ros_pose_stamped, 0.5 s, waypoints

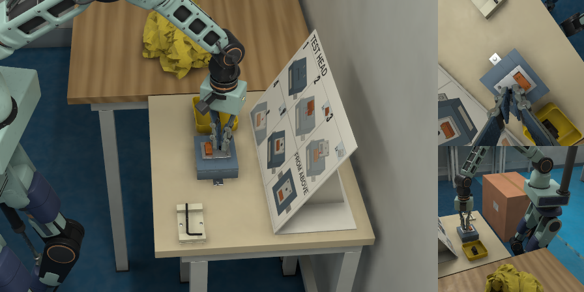R 532 172 867, -1 0 -100, -98 22 1, 8. Base. Camera 663 -1117 2082, -8 72 -69, 99 13 3
pose: {position: {x: 0.5321, y: 0.1716, z: 0.8674}, orientation: {x: 0.624, y: -0.781, z: -0.004, w: 0.001}}
gripper: {position: 0.0076}
base: {forward: 0.0000, left: 0.0000, turn_left: 0.000}

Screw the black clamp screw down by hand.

pose: {position: {x: 0.5311, y: 0.1718, z: 0.8675}, orientation: {x: 0.078, y: -0.997, z: 0.001, w: 0.003}}
gripper: {position: 0.0000}
base: {forward: -0.0002, left: -0.0002, turn_left: 0.000}
